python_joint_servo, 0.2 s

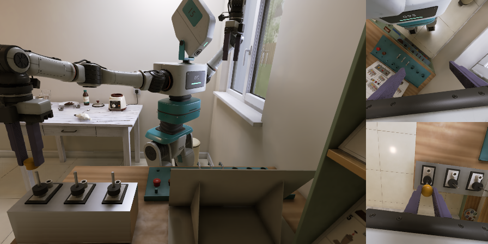R joints 64 104 -55 45 86 -102 -6, 140 -806 255, -1 -1 -100, 79 62 -1, 30. L joints 144 13 -88 73 -40 115 -107, 320 40 546, 0 0 -100, 0 100 0, 128. Torso joints 393. Base. Camera 720 -933 539, -54 78 -33, 81 59 5
right.servo_j([1.123, 1.819, -0.951, 0.785, 1.508, -1.775, -0.101])
right.gripper.move(0.030)
left.servo_j([2.515, 0.226, -1.543, 1.282, -0.692, 1.998, -1.868])
left.gripper.move(0.128)
torso.move(0.393)
base.move(0.000, 0.000, 0.000)

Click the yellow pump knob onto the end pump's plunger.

right.servo_j([1.171, 1.858, -1.072, 0.849, 1.575, -1.729, -0.074])
right.gripper.move(0.000)
left.servo_j([2.514, 0.225, -1.543, 1.281, -0.693, 1.999, -1.868])
base.move(0.000, 0.000, -0.001)
